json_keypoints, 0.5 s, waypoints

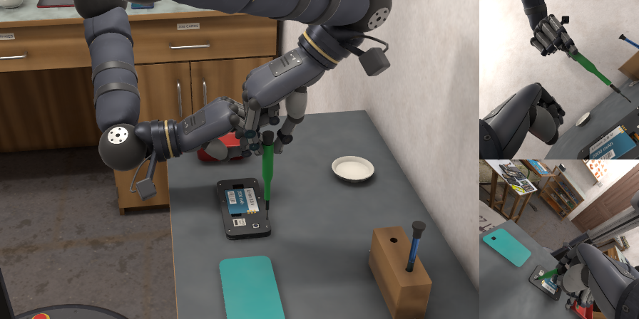R 499 -150 1032, -5 7 -100, -96 -28 3, 1, tips 15 38 124, 15 62 125, 7 45 62, -10 43 56, -21 40 52. L 490 -36 961, 83 26 -49, -51 2 -86, 0, tips 21 -44 81, 17 -48 124, 6 -44 74, -10 -40 66, -23 -38 60. Base. Camera 509 -868 1489, -6 83 -56, 100 7 -1
{"right": {"points": [505.1, -157.4, 1151.5, 508.9, -146.6, 1031.6, 489.1, -152.5, 1032.2], "thumb": [15.2, 37.8, 124.0], "index": [15.3, 62.3, 124.9], "middle": [6.7, 44.7, 62.3], "ring": [-9.9, 42.6, 56.4], "little": [-21.0, 40.2, 52.3]}, "left": {"points": [390.0, -67.1, 1020.3, 484.7, -36.1, 952.7, 494.9, -36.5, 969.9], "thumb": [21.1, -44.0, 80.6], "index": [17.2, -47.9, 124.4], "middle": [6.1, -43.7, 74.1], "ring": [-10.2, -40.4, 66.4], "little": [-22.6, -38.3, 60.1]}, "base": [0.0, 0.0, 0.000]}

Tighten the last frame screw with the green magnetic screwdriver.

{"right": {"points": [506.2, -155.9, 1145.6, 509.1, -145.8, 1025.7, 489.9, -151.5, 1026.4], "thumb": [16.6, 55.6, 117.2], "index": [18.3, 42.6, 117.8], "middle": [6.6, 44.3, 63.1], "ring": [-10.5, 42.1, 56.7], "little": [-20.4, 40.2, 52.7]}, "left": {"points": [390.2, -66.8, 1020.2, 484.9, -35.8, 952.6, 495.2, -36.2, 969.8], "thumb": [21.1, -43.9, 80.6], "index": [16.8, -47.8, 125.0], "middle": [5.9, -43.9, 74.8], "ring": [-9.9, -40.3, 66.1], "little": [-22.6, -38.4, 60.0]}, "base": [0.2, -0.1, 0.000]}
